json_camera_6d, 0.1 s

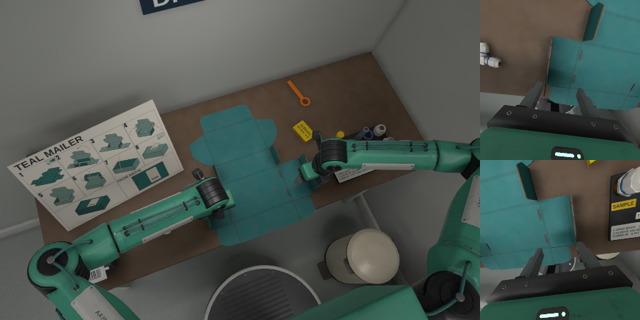R 225 61 1129, -15 36 92, 92 -28 26, 70. L -74 158 1070, -1 33 94, 93 -33 12, 70. Base. Camera 1163, 8 -34 -94
{"right": {"position": [0.225, 0.061, 1.129], "rotation": [-0.352, -0.889, 0.292, 0.924, -0.280, 0.260], "gripper": 0.070}, "left": {"position": [-0.074, 0.158, 1.070], "rotation": [-0.355, -0.884, 0.304, 0.935, -0.333, 0.124], "gripper": 0.070}, "base": [0.000, 0.000, 0.000]}

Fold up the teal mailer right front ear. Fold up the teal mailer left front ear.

{"right": {"position": [0.230, 0.106, 1.116], "rotation": [-0.351, -0.889, 0.294, 0.926, -0.285, 0.247], "gripper": 0.070}, "left": {"position": [-0.047, 0.195, 1.060], "rotation": [-0.355, -0.884, 0.304, 0.934, -0.327, 0.141], "gripper": 0.070}, "base": [0.000, 0.000, 0.000]}
